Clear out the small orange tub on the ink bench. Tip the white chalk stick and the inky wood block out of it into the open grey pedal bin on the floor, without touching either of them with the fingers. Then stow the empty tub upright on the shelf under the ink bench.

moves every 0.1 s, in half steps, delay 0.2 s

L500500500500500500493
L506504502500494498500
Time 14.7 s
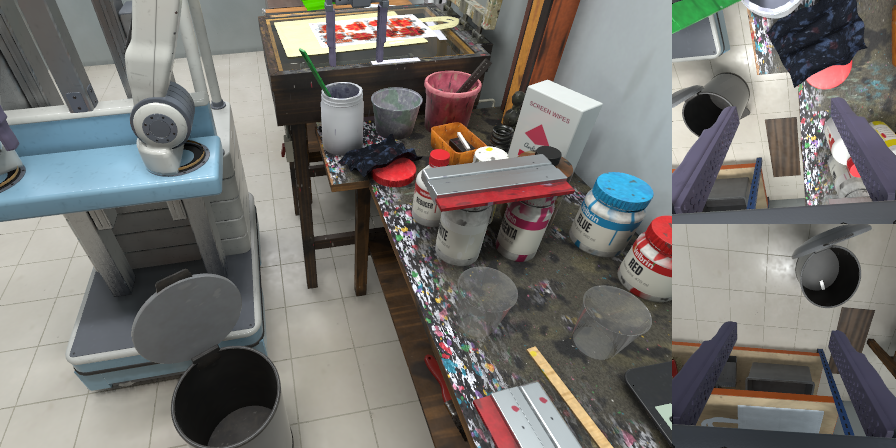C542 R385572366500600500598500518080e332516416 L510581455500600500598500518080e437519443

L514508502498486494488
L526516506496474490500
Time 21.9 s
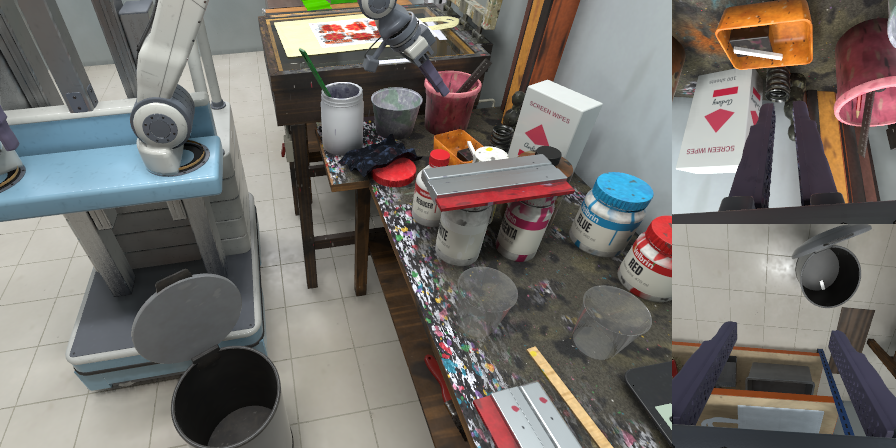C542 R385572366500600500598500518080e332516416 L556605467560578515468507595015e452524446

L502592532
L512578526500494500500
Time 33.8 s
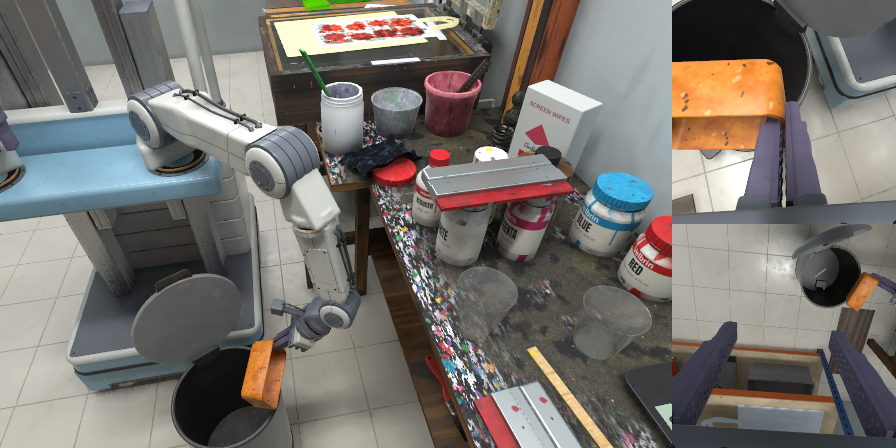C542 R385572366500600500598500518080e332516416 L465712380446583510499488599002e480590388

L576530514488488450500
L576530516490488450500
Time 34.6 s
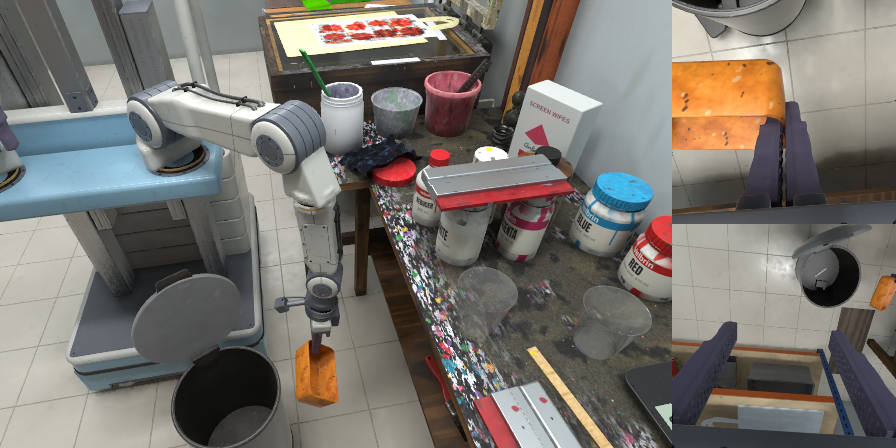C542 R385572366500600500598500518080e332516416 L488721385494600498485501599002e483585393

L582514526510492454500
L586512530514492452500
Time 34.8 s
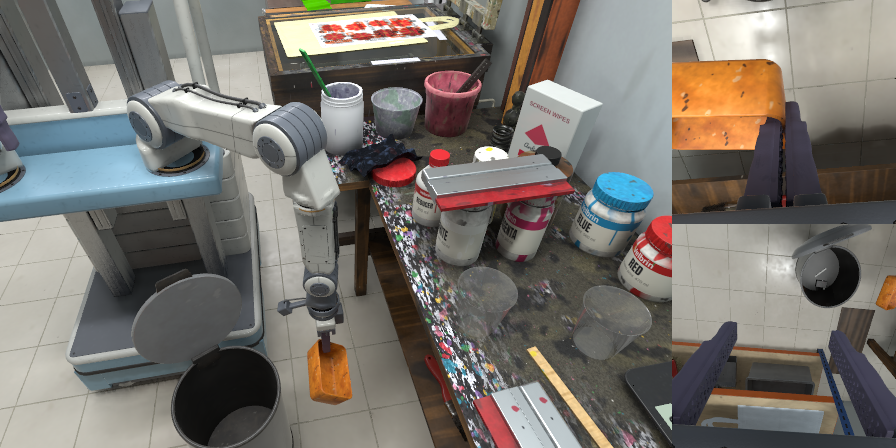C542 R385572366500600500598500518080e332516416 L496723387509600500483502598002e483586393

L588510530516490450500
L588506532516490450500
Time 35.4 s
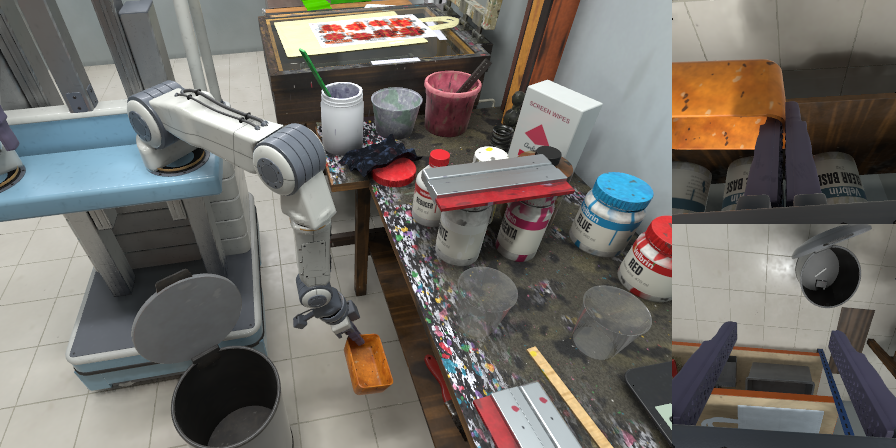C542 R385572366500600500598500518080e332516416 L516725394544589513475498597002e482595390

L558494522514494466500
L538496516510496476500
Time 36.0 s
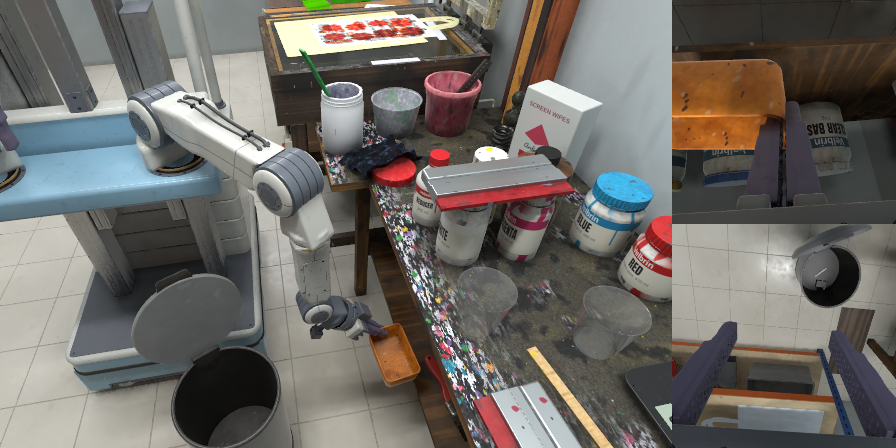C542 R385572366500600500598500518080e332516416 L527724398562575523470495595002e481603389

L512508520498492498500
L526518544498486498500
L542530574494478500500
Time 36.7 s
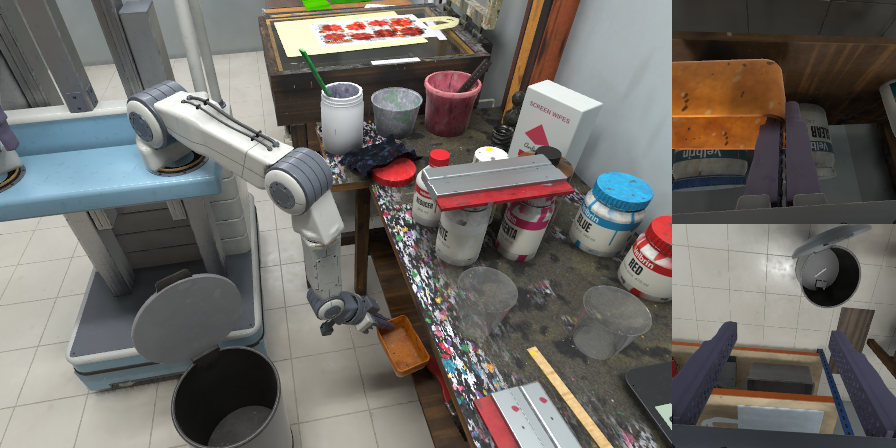C542 R385572366500600500598500518080e332516416 L535729411559576529457499590002e487608399

L558554612490468498500
L554560602490472498500
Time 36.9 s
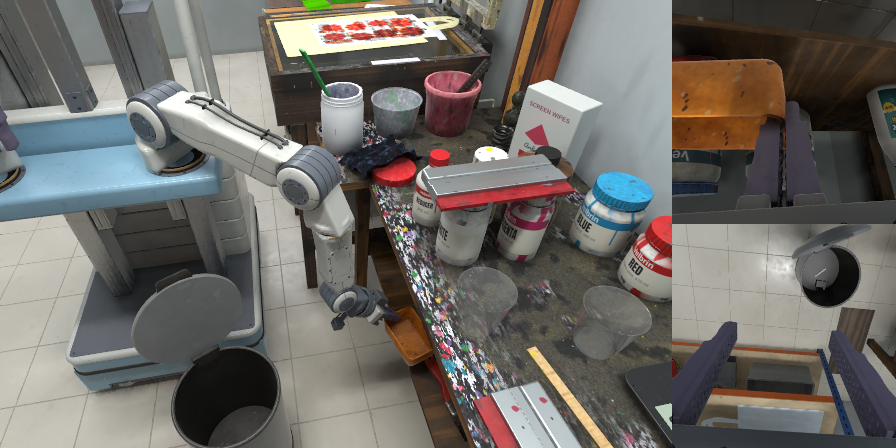C542 R385572366500600500598500518080e332516416 L539732418557576531451501587002e490612406

L550566590490476498500
L540564568492482498500
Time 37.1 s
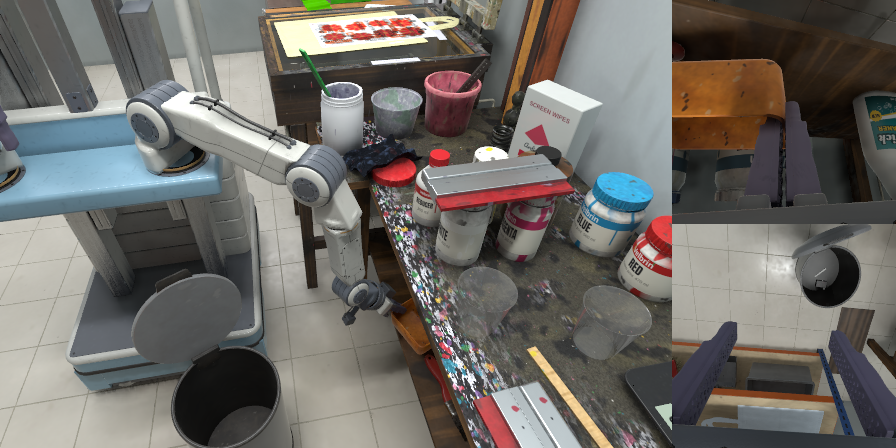C542 R385572366500600500598500518080e332516416 L545738429553577535442504581002e492618413

L532558546494488498500
L524546522496494500500
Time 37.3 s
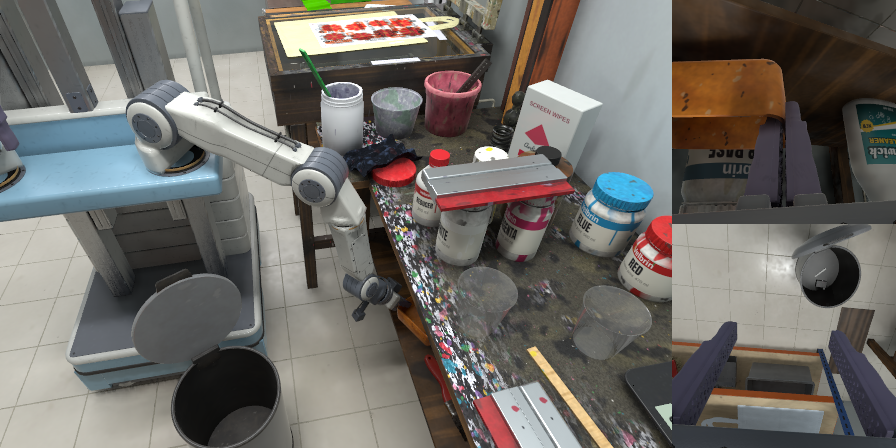C542 R385572366500600500598500518080e332516416 L548742434552578536438506578002e491624419

L518532506
L510518500
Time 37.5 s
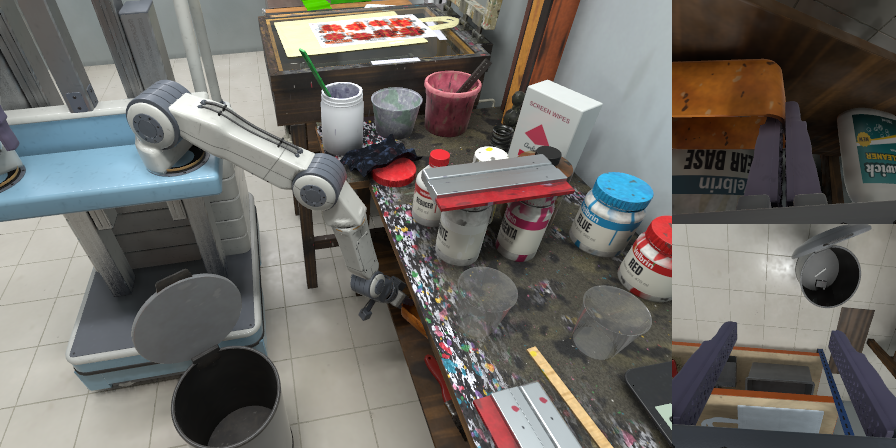C542 R385572366500600500598500518080e332516416 L551747438551578536435507576002e490630421

hold
hold
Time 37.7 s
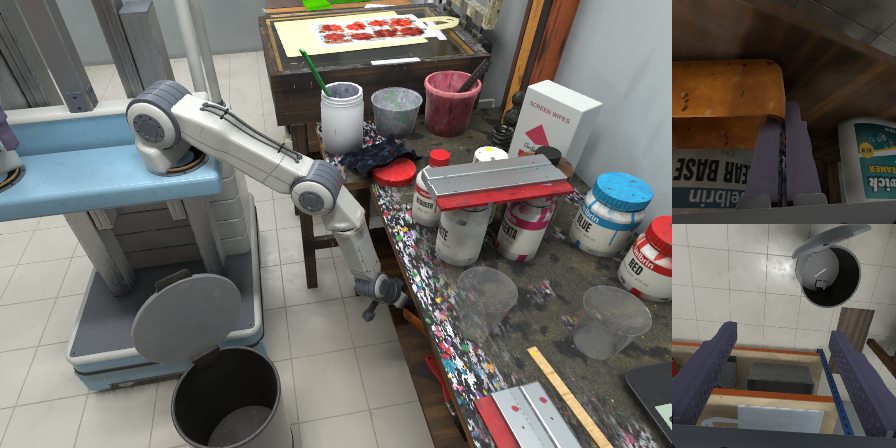C542 R385572366500600500598500518080e332516416 L552749438551578536435507576002e489633422

hold
hold
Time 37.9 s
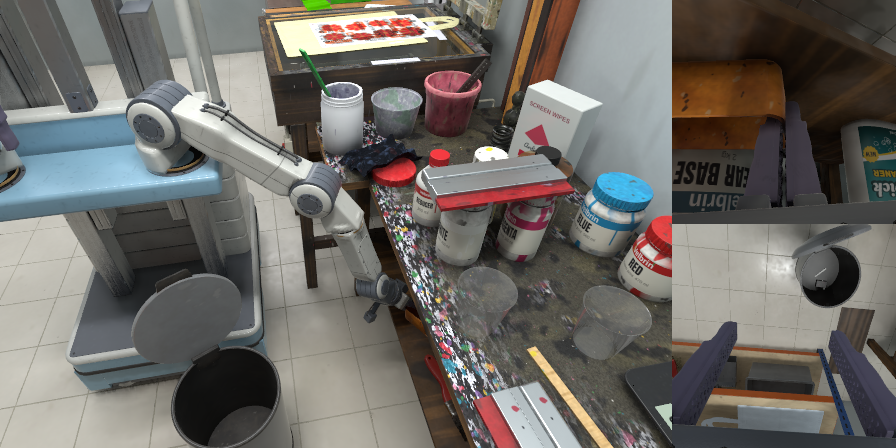C542 R385572366500600500598500518080e332516416 L552749438551578536435508576002e489633422

L498504500500500502524
hold
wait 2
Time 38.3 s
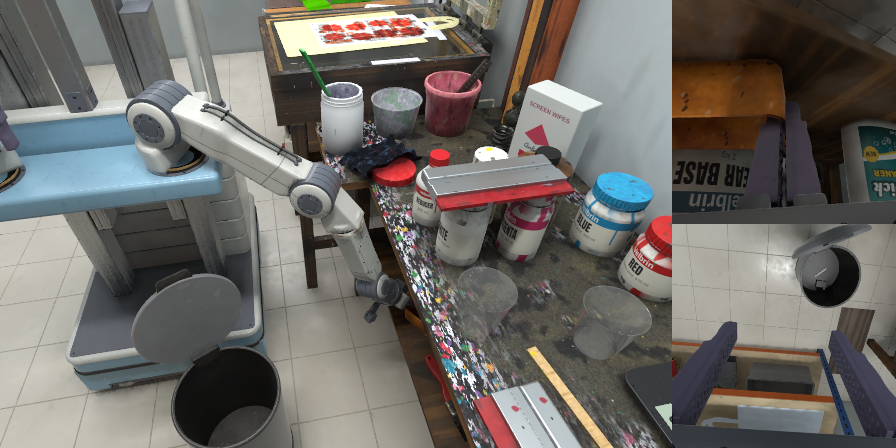C542 R385572366500600500598500518080e332516416 L552749438551578536435507576002e489633422

hold
hold
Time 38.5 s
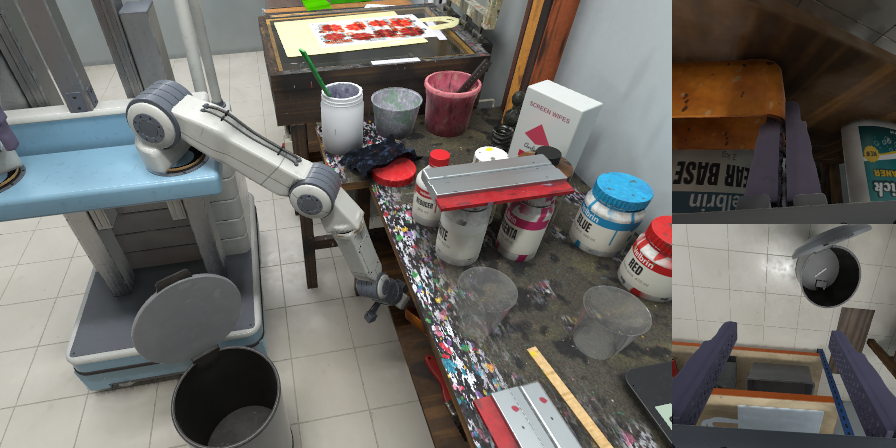C542 R385572366500600500598500518080e332516416 L552749438551578536435507576002e489633422

hold
hold
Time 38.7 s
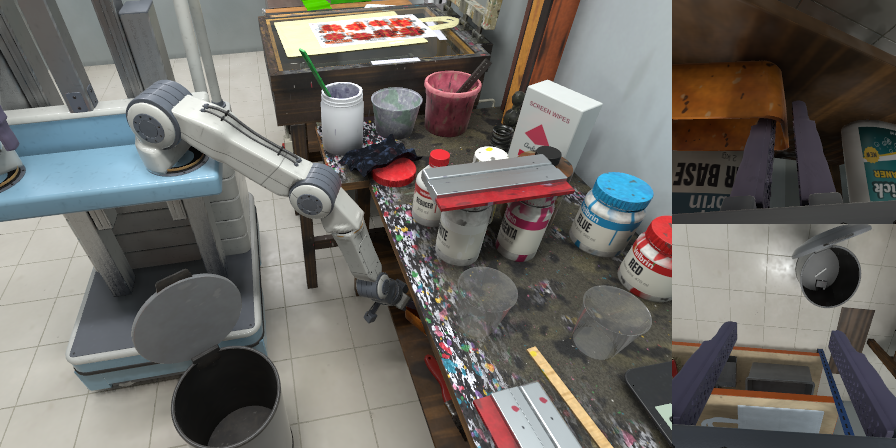C542 R385572366500600500598500518080e332517416 L552750438550579536435507576026e489634422

L500492500502500498500
L500478500506500492500
L498460496512500486500
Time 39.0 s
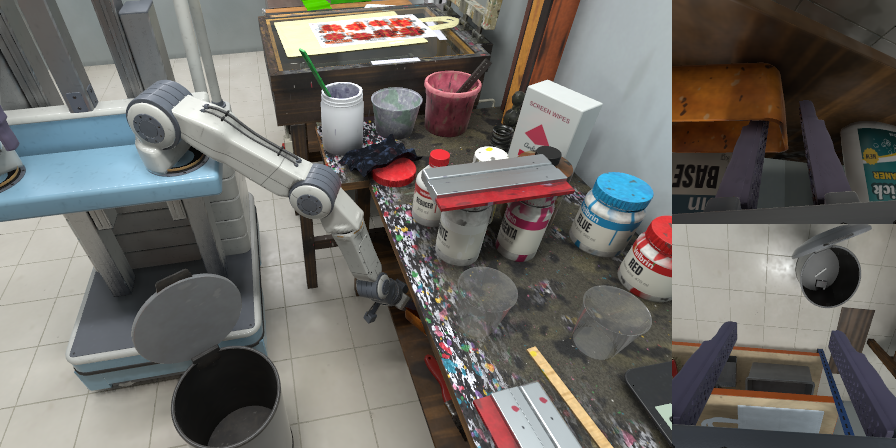C542 R385572366500600500598500518080e332516416 L552750438550579536435507576026e489634422

L494442492516500478500
L478434486516500478540
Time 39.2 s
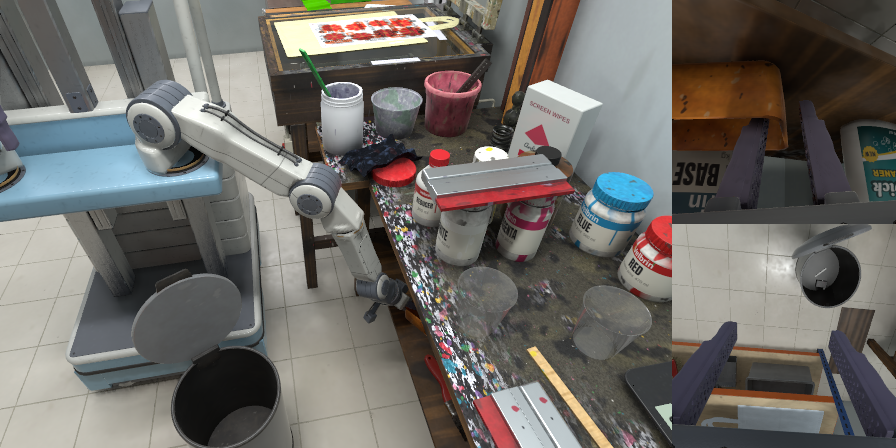C542 R385572366500600500598500518080e332516416 L552748438552577537435507576026e489632421

L450434488512500482540
L420446494508500488540
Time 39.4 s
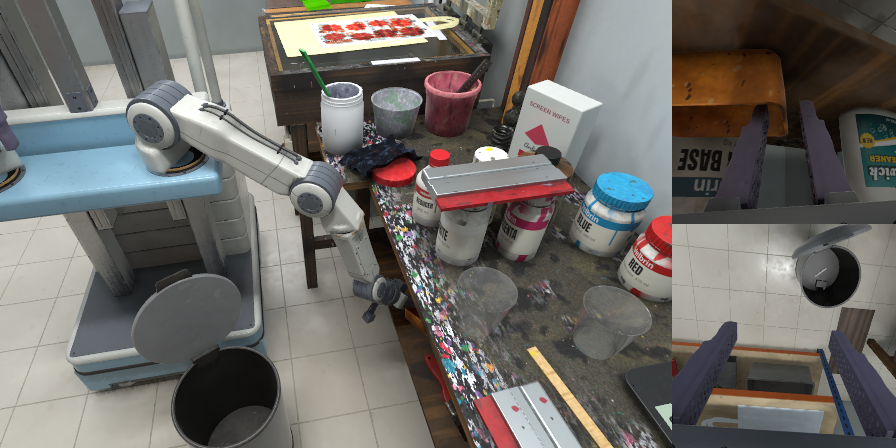C542 R385572366500600500598500518080e332516416 L551742437557571541435508576035e490628418

L394462506504500496515
L380476516500500500500
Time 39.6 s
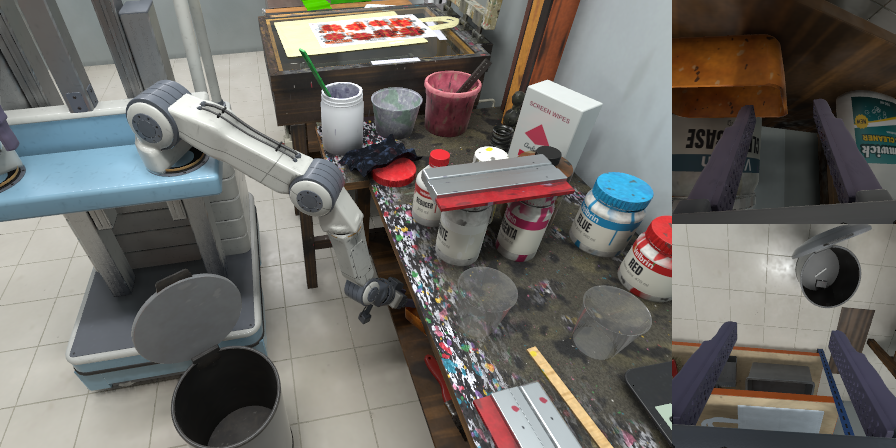C542 R385572366500600500598500518080e332516416 L547738436560568543436508576075e491623414

L378484524498498504500
L390490524
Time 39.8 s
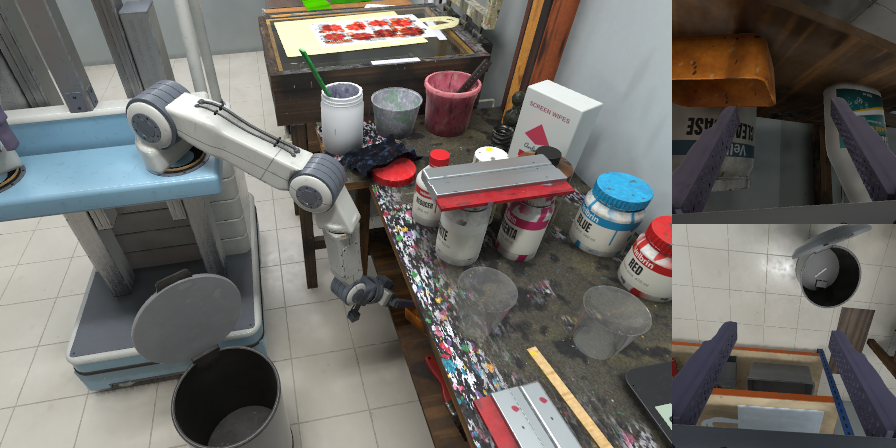C542 R385572366500600500598500518080e332516416 L536735437560567543436508576080e491619412

L408494520496500504500
L436496514
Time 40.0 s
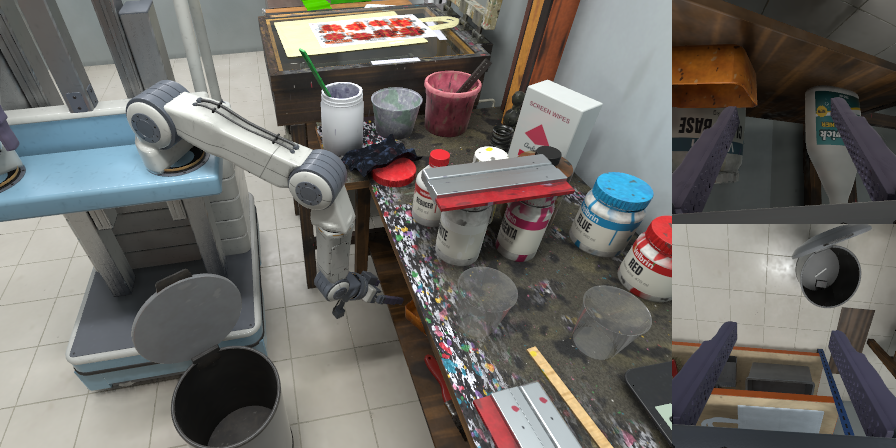C542 R385572366500600500598500518080e332516416 L529734439560568543436508576080e491617411

L462498508498500502500
L484498504
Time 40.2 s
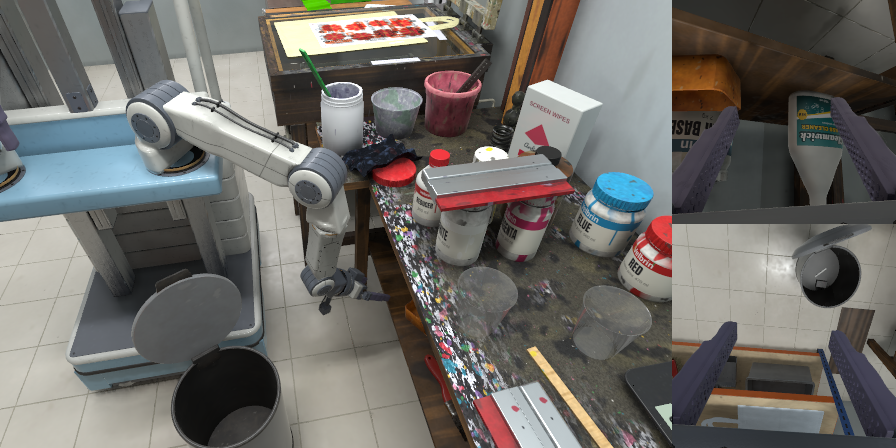C542 R385572366500600500598500518080e332516416 L521734440559569542436509576080e491617411

hold
hold
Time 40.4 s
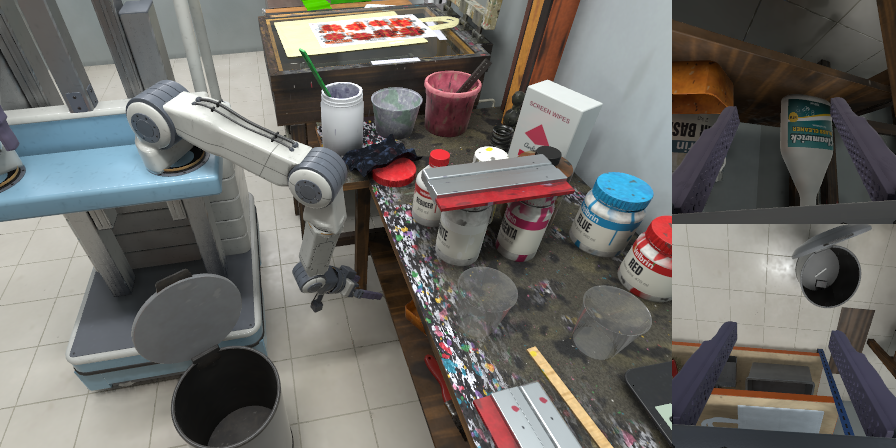C542 R385572366500600500598500518080e332516416 L519734441559569542436509576080e491617411

hold
hold
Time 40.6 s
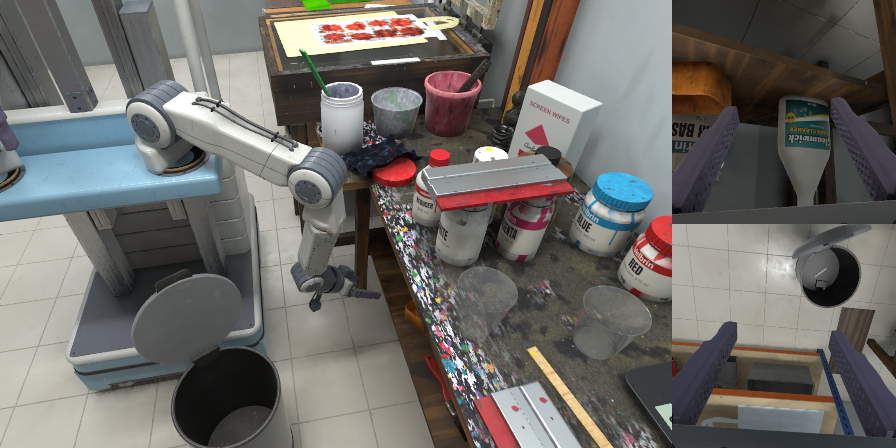C542 R385572366500600500598500518080e332516416 L519733441559569542436509576080e491617410

hold
hold
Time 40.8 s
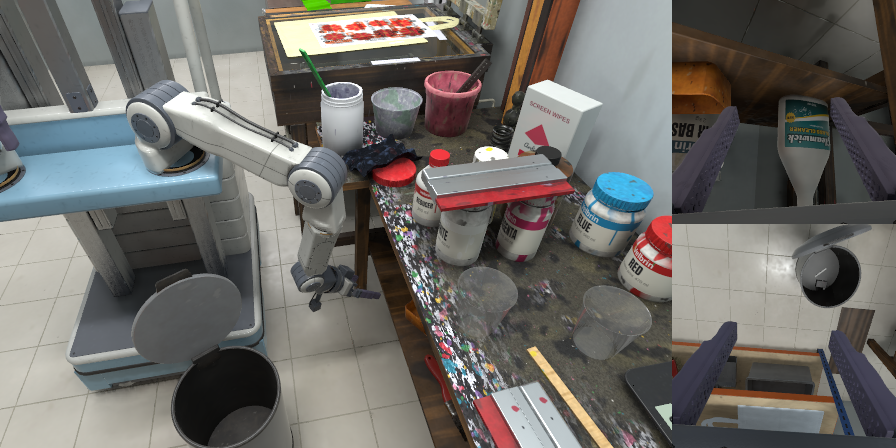C542 R385572366500600500598500518080e332516416 L519733441559569542436508576080e491617410

hold
hold
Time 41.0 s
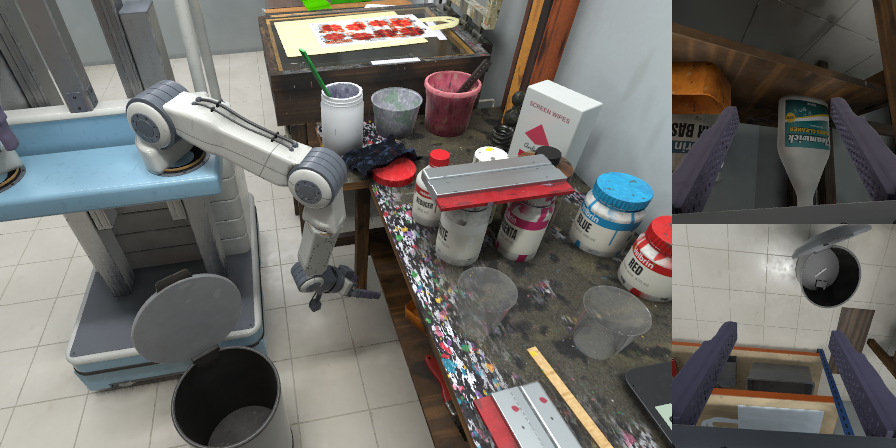C542 R385572366500600500598500518080e332516416 L519733441559569542436508576080e491617410

hold
hold
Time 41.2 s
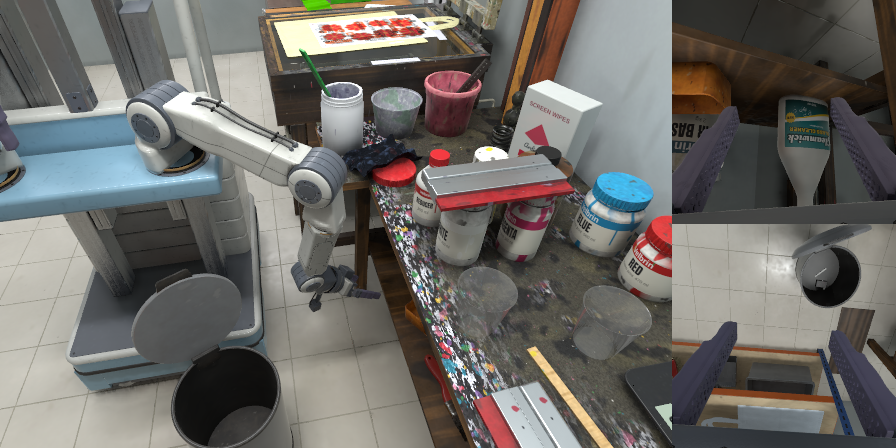C542 R385572366500600500598500518080e332516416 L519733441559569542436508576080e491617410

done
